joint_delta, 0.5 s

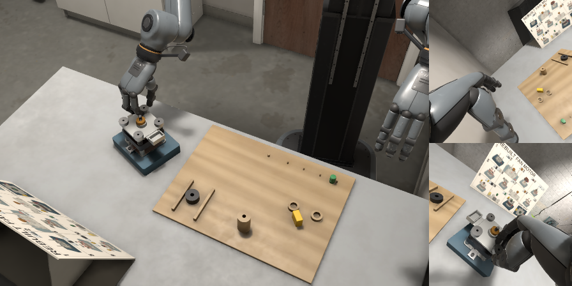R joints -44 76 1 115 21 -37 75, 381 -536 118, -1 -1 -100, 86 -50 0, 21, tips 16 25 123, 25 62 124, 6 62 125, -13 40 67. L joints 24 8 -25 123 10 -103 18, 521 60 316, 0 0 -100, -93 36 0, 96, tips 17 13 122, 29 -106 123, 6 -107 125, -18 -107 121. Torso joints 775. Base. Camera 1204 -131 1038, -62 -16 -77, -21 98 -3

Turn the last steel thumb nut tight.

R501499499498500501500480t503527492i499488496m500488494r500500495 L500500500499500500500500 B500500500
